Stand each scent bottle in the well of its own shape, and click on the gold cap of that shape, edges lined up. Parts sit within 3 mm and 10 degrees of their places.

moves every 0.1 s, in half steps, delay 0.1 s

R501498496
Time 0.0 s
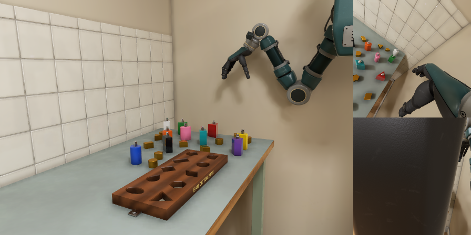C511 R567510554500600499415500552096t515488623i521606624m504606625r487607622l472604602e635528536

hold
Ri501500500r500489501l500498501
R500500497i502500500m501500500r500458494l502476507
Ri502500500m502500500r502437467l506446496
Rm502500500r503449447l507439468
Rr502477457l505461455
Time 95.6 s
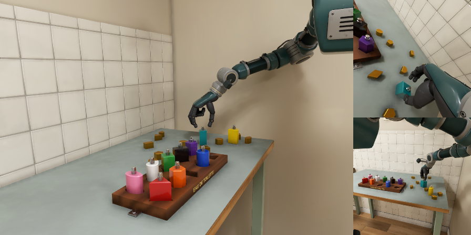C511 R525559512500600500400500498043t515517624i524576626m506576625r490540566l479539560e626484527

R501540496t500508500i500491500m500492500
R501526496t500512500i500487500m500488500
R503512497t500511500i500487500m500488500
Rt500502500i500496500m500488500
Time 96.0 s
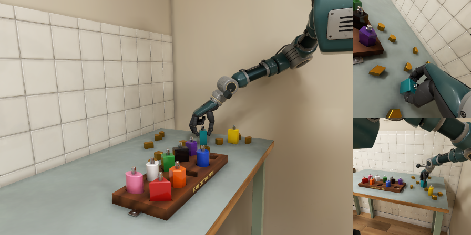C511 R525567512500600500400500498029t515524624i524568626m506569625r490540566l479539560e625488526

Rt501510497i499495498m500497498r500500499l500501499
Rt502522493i498490496m499494495r500500497l501500497
Rt503532489i498487495m499491494
Rt503529490m499489495r500500497l501501497
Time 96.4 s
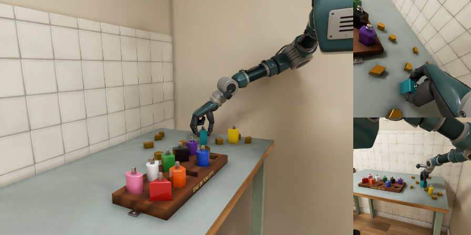C511 R525568512500600500400500498026t515524624i524565626m507566625r490540565l479539559e625488526

Rt503529490i498484495m499487495r500500497l501500497
Rr500500497l501500498
Rr500500497l500500498
hold
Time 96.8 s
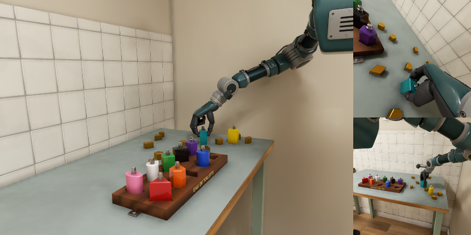C511 R525568512500600500400500498025t515525624i524565626m506566625r490540561l479539555e625488526

R500496497r500501497l500500498
R500476497
R500448494500498500500l500501498
R497418482500492500500
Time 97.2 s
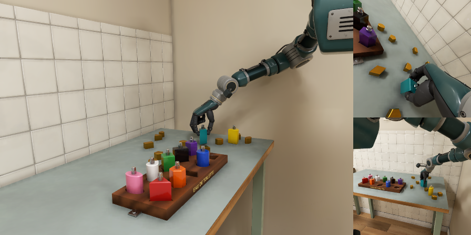C511 R525565512500600500400500498025t515525624i524565626m506566625r491541558l479539553e625487526

R495402466502484501500r499501499
R490408441500478500500e492466512
R487424420500474500500r499501499l500501499
R483450401500468500500
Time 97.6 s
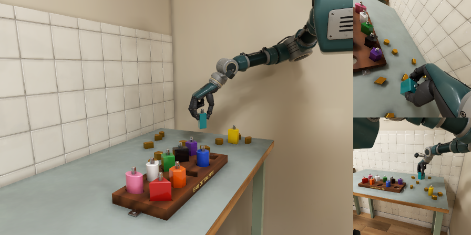C511 R523545501500600500401500483025t515525624i524565626m506566625r490541557l478541552e624480529

R483470392500466500500
R481486388498464499500r500502499
R482494386500462497500
R482498386501462498500
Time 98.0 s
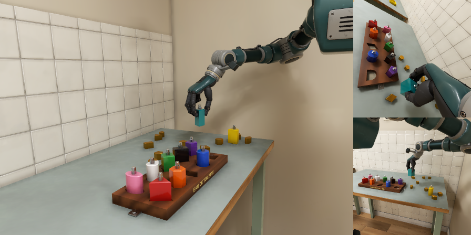C511 R520541481500600500408500461025t515525624i524565626m506566625r490543556l478541551e617483528

R482500386500462500500e428520485
R482500386499460502500
R482498386500460500500
R482498386500464500500
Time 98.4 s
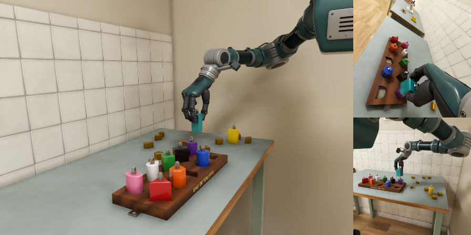C511 R515541455500600500425500433025t515525624i524565626m506566625r490543556l478541551e596489523

R482502386498466499500
R482510386498466499500
R481520391500470500500
R485538402500474500500
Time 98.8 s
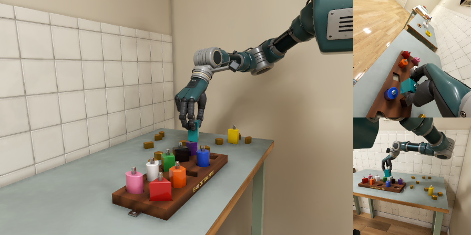C511 R512542434501600500442501419025t515525624i524565626m506566625r490543556l478541551e583493516

R489556419500478500500
R495562448499486502500
R498558475499492502500
R499542492e499512489
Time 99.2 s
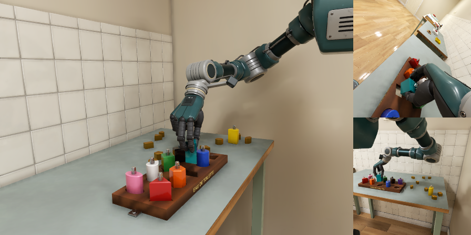C511 R510554420501600500454500411025t515525624i524565626m506566625r490543556l478541551e572500505

R501528496
R500514497
hold
hold
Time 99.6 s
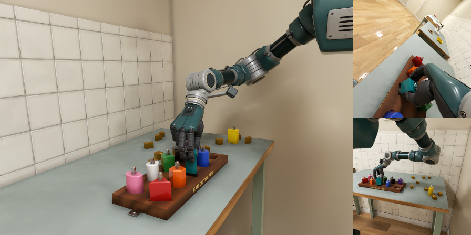C511 R510559419501600499454500411025t515525624i524565626m506566625r490543556l478541551e572502503

hold
R501508498
R501518498501500498500
R503524497
R503524497
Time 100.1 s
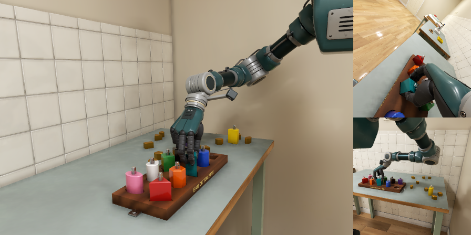C511 R510562419502600500454500411025t515525624i524565626m506566625r490543556l478541551e573503503

R503520497
R501514498501500498500
hold
hold
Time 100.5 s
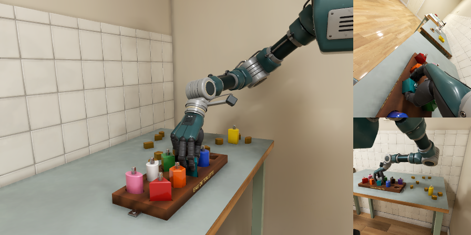C511 R510565419502600500454501411025t515525624i524565626m506566625r490543556l478541551e573505501

R501502498500500500500t502522494i498487496m500491497
Rt501508498i499496499m500497499
Rt500499500i500501500m500501500
R500498497t500499500i500501500m500501500
R500480497t500499500i500502500m500502500
R501458498500502500500i500501500m500501500
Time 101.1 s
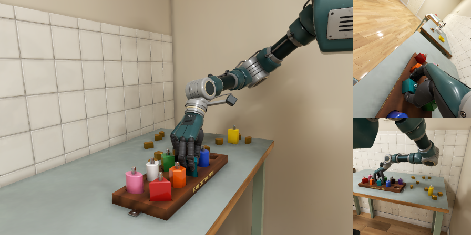C511 R510565419502600500454501411029t515523624i524567626m506567625r490543556l478541551e573505501

R508434512500506500500t500497500i500504500m500504500
R518424531502512501500t500491500i500510500m500509500r500498504l500500503
R534446561502524501500t500489500i500513500m500513500l500499503
R546476585500536500500t500492500m500509500r500498507l501498506
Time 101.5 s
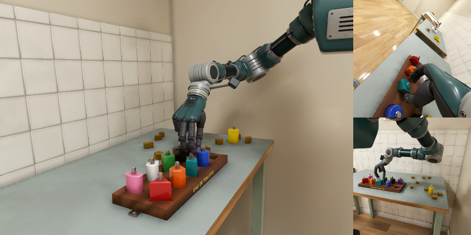C511 R513551427501600500446501416046t515515624i524577626m506577625r490542559l478541553e578499510

R554496597500546500500m500505500r500500504l500499503
R554500597501550498500t500499500r500500502l500500503
R552502596501554498500r500500502l500500502
R549500596501558498500e606478534
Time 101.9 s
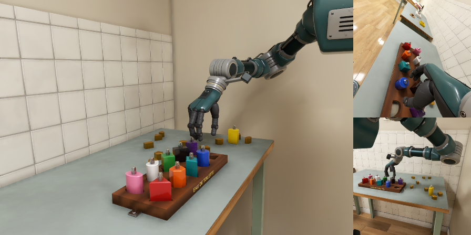C511 R523550445502600499423501437054t515512624i524581626m506581625r490541562l478540557e596498518

R551500594503560500500r500500502
R550500591502560501500r500500502l501500501
R550500591502560501500
R550500591501560498500
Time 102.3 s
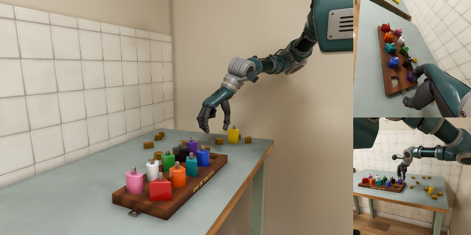C511 R533550466501600499403501476055t515512624i524581626m506581625r490541565l478540559e618493524

R550500591501560498500r500499501l500499501
R549500593502560501500
R551500594502558501500
R552500596502554501500
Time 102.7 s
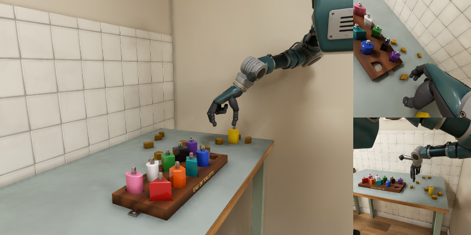C511 R544550486501600499402501520055t515512624i524581626m506581625r490540566l478539560e635486525

R551502594500550500500
R549506590501544498500
R541512578503534500500
R534514561502524501500
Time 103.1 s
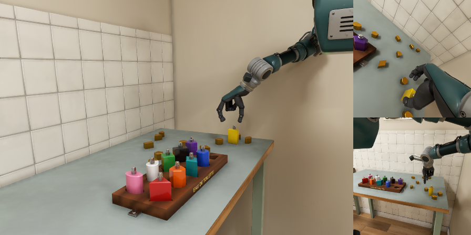C511 R554551507501600499415501552055t515512624i524581626m506581625r490540566l478539560e646475525

R523518538500514500500
R513518519501506498500
R505512504
hold
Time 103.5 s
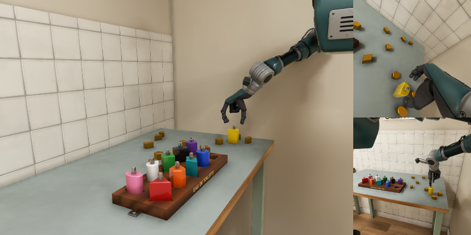C511 R558555515501600500420501560055t515512624i524581626m506581625r490540566l478539560e649471525

hold
R500498497
hold
Re507506495
Re511516491
Re515518489
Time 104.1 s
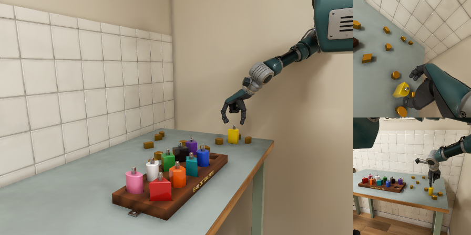C511 R558555515501600500420501560055t515512624i524581626m506581625r490540566l478539560e649472524

Re515518489
Re516520488
Re517528483
Re520532480
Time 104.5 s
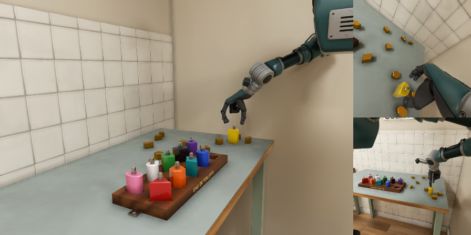C511 R558555515501600500420501560055t515512624i524581626m506581625r490540566l478539560e653479521

R500500497e521538476
Re521546470
Re522554463
R501500496e521558457
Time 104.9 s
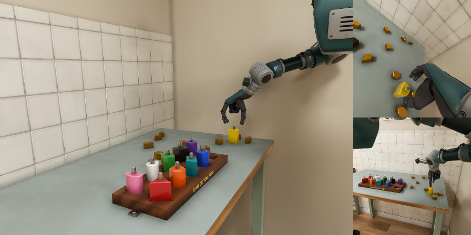C511 R558555515501600500420501560055t515512624i524581626m506581625r490540566l478539560e656486517

Re519562450
Re515568444
Re510572437
Re504572432
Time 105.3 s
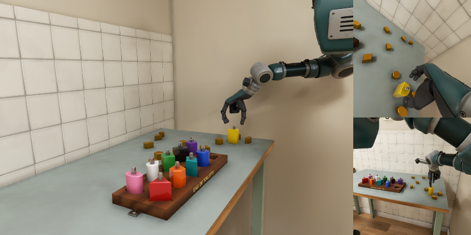C511 R558555515500600500420500560055t515512624i524581626m506581625r490540566l478539560e660500506

Re496572428
Re489572424
R503500497e483568422
Re475564420
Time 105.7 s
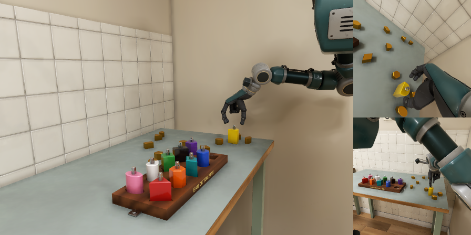C511 R558555515500600500420500560055t515512624i524581626m506581625r490540566l478539560e659515491

R500500497e465562419
Re456556419
R500500497e460544433
Re476522463
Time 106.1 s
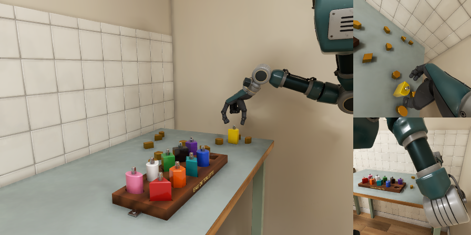C511 R558555515500600500420500560055t515512624i524581626m506581625r490540566l478539560e652529474

R501500498500500500500
hold
hold
hold
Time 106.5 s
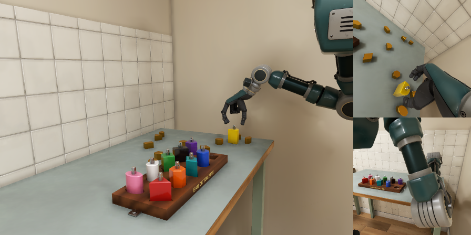C511 R558555515500600500420500560055t515512624i524581626m506581625r490540566l478539560e649532469

R498516496
R498534499500502500500
R500548500
R501548498t500503500i500497499m500497500
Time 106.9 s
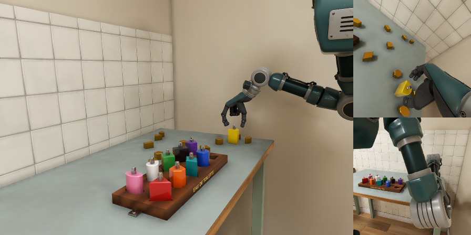C511 R558559515500600500420500560055t515512624i524581626m506581625r490540566l478539560e649532467

R500538497t500509500i500492499m500492500
R500526497t500512500i500488500m500488500
Rt500511500i500488500m500488500
Ri500498500m500488500
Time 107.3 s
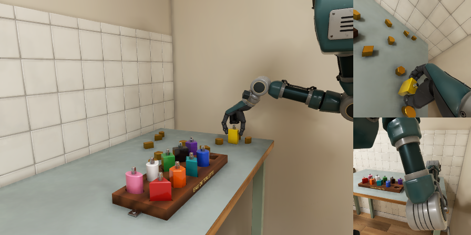C511 R558567515500600500420500561040t515519625i524574625m506574625r490540566l478539560e650532465

Rt501505499i499497499m500499499
Rt502517496i498493498m500496497r500500498l501501498
Rt503527492i498487497m500491495r500500497
Rt502525493r500500497l501501497
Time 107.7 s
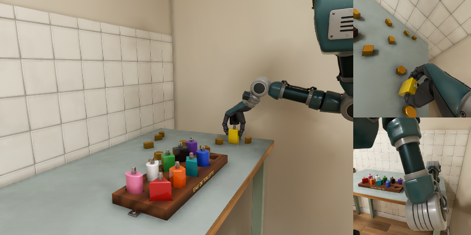C511 R558568515500600500420500561036t515520625i524573625m506571625r490540566l478539559e650532465

R498500499t502525493i498485497m500488496r500500497
Rr500500497l501500498
Rt503526493r500500497l500500498
Rm500488496r500500497l500500498
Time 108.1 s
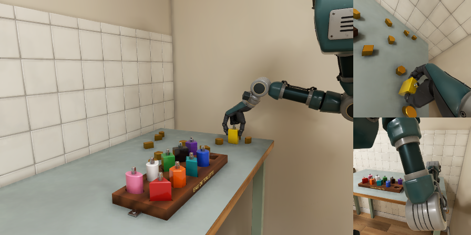C511 R558568515500600500420500561035t514522624i524572625m506570625r490540562l479540556e650532465

R498490496500498500500
R499470492500496500500t503526492r500501497l500501498
R491454477500486500500
R480450453501468498500
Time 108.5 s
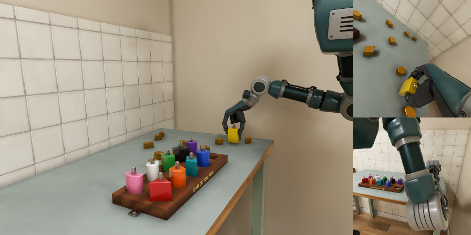C511 R558565514500600500420500559035t515522624i524572626m506570625r490540559l479540554e650532466

R469458436501454498500t503528492i498483496m499487496r500501498l500501498
R465470427500446500500
R465484427498442499500r500501499
R466490433498442499500t503528491r499502499
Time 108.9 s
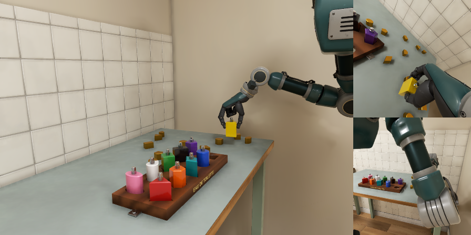C511 R551556501501600500404501528034t514522624i524572626m505570625r490541556l478542551e650528477

R467496437497442500500
R469498438499442502500
R470498437499442502500e469492539
R470498437500442500500e459496535
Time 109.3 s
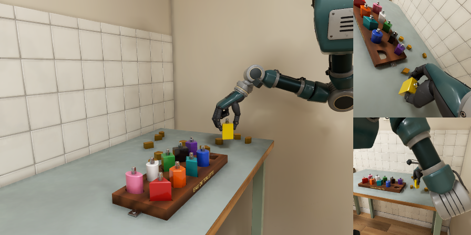C511 R545556489501600500400501491034t514522624i524572626m505570625r490543556l478542551e647526485

R470498437498442499500e450498533
R469498438497442500500
R467500434497442500500
R465500430500444500500
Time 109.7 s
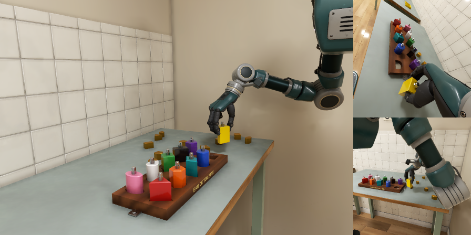C511 R538556474501600500416501445034t514522624i524572626m505570625r490543556l478542551e633526493

R465500427500448500500
R467500429497452500500
R472502438497462500500
R478504449500474500500
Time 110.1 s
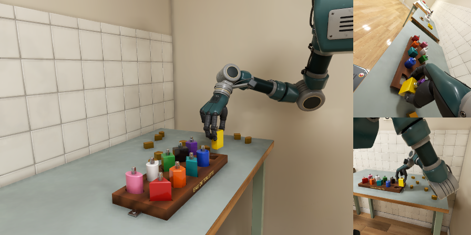C511 R531556460502600500443501418034t514522624i524572626m505570625r490543556l478542551e618527493

R486510464500486500500
R493516483
R500516494
Re504506493
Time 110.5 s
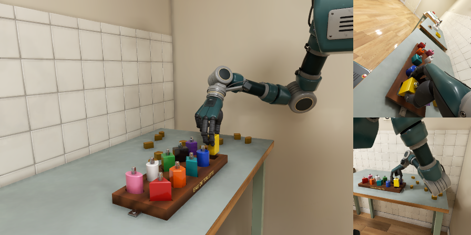C511 R528559454502600500450501413034t514522624i524572626m505570625r490543556l478542551e614528491

hold
hold
hold
R500512497
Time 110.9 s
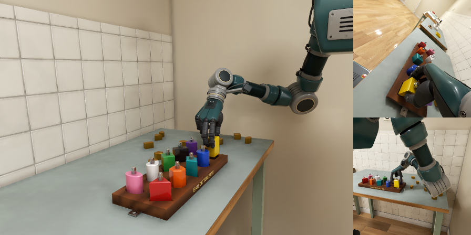C511 R528559454502600500450501413034t514522624i524572626m505570625r490543556l478542551e614529491

R500526497498500499500
R500532497
R501526498
R501514498
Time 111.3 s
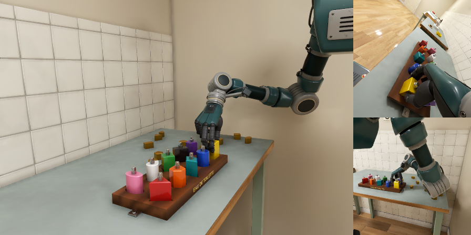C511 R528564454502600499450500413034t514522624i524572626m505570625r490543556l478542551e615530490

R501504498499500502500
hold
hold
R500502497501500498500t502521495i499488497m500490497
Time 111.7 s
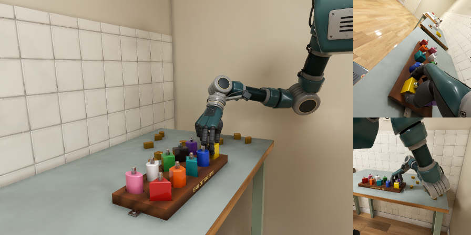C511 R528565454501600498450499413034t514522624i524572626m505570625r490543556l478542551e616530489

R500500497t500507499i500496499m500497499
Rt500499500i500501500m500501500
R501496498t500499500
R501480498t500499500i500502500m500502500
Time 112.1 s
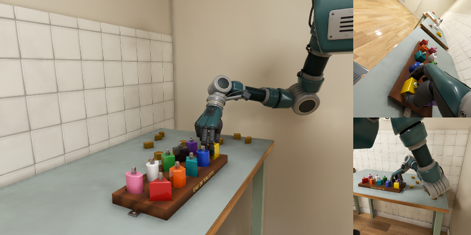C511 R528565454502600499450500413037t514520624i524573625m505571625r490543556l478542551e615530490

R500460500500498500500t500499500i500502500m500502500
R499430510500492500500t500495500i500506500m500506500r500499501l500499501
R498412527500484500500t501501500i500499500m501500500r500497510l501497509
R495420554500476503500t501508499i499495499m501496499l501498508
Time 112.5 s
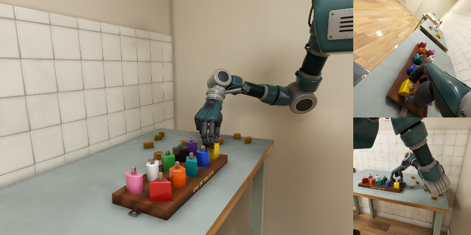C511 R528557455502600499452500412042t514518624i524576626m505574625r490543556l478542551e613528492

R494442580500470503500t501503500i500497500m501498500r500499508l501499506e468462546
R492476594500466500500t500504500i500498500m500498500e473464540
R492508594500466500500t500499500i500499500m500501500e475468531
R494546580502468501500
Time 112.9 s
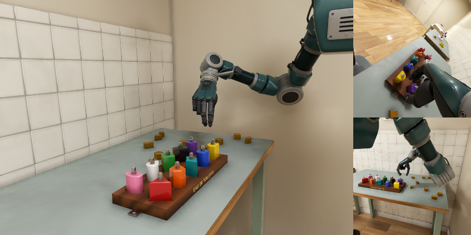C511 R527545471501600499472499404036t515522624i524574625m506572625r490540566l479539559e606521502

R496572560500472503500t500499500
R498582536502478501500
R498576517502486501500
R500556506
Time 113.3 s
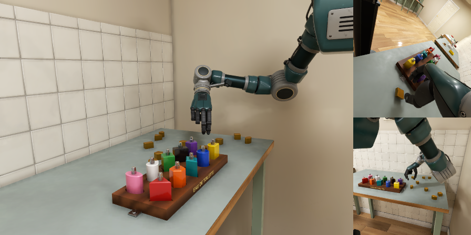C511 R525559485500600499492499400036t515521624i524572625m506573625r490540566l479539559e603518504

R503536500502498501500
R503516497
hold
hold
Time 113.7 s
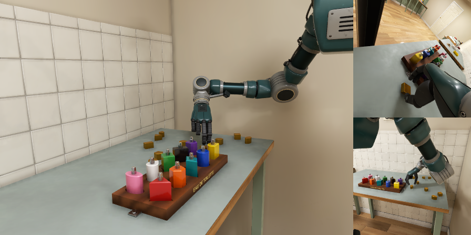C511 R525567486500600499495499400036t515521624i524572625m506573625r490540566l479539559e603519502

R500520497
R501538498t500502500i500498500m500498500
R503540497501500498500t500508500i500492500m500492500
R503528497t500511500i500489500m500489500
